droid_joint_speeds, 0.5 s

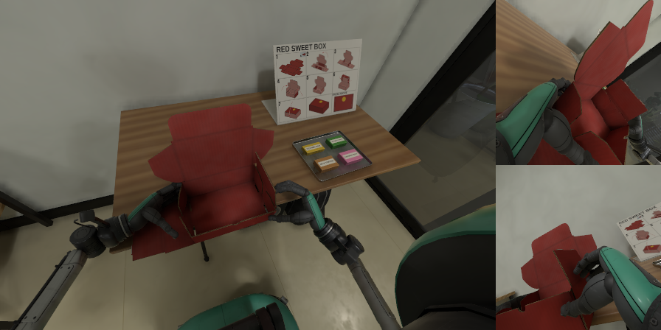R joints -26 6 17 103 140 -57 -72, 365 -210 782, 50 86 -11, 72 -34 61, 57, tips 16 -1 125, 21 70 125, 4 71 125, -12 67 121, -27 69 109. L joints 15 26 -25 84 118 -54 -14, 433 24 750, -37 -92 -10, -93 37 3, 96, tips 15 28 114, 21 -123 113, 4 -123 115, -13 -123 111, -29 -120 89. Torso joints 204. Base. Head -20 41. Camera 152 -28 1246, 58 -25 -77, -33 -94 6

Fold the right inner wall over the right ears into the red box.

[0.04, 0.00, -0.01, 0.00, -0.07, 0.01, -0.09, 0.38, 0.001, -0.005, 0.000, 0.000, 0.005, 0.001, 0.000, 0.002, 0.002, 0.000, 0.000, 0.000, 0.000, 0.000, 0.000, 0.01, -0.02, 0.00, -0.05, 0.03, -0.04, 0.00, 0.00, 0.000, 0.000, 0.000, -0.001, 0.002, 0.001, 0.000, 0.000, 0.000, 0.000, 0.000, 0.000, 0.002, 0.003, 0.003, -0.001, 0.000, 0.000, 0.000, 0.00, 0.00]
